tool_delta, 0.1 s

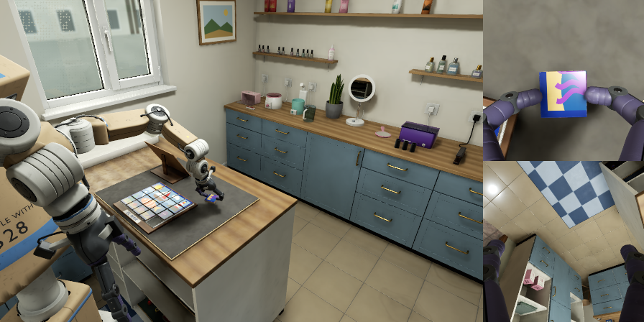R -198 426 352, 28 96 6, -20 0 98, 126, tips 0 -74 146, 0 74 147. L -137 775 1091, 17 91 37, 91 -1 -40, 43, tips 0 30 130, 0 -29 131. Base. Camera 1675, 0 47 88, 100 0 0

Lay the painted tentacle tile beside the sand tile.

R500500500i500500500 L463457484514500471485t500492497i500514495 B500500500
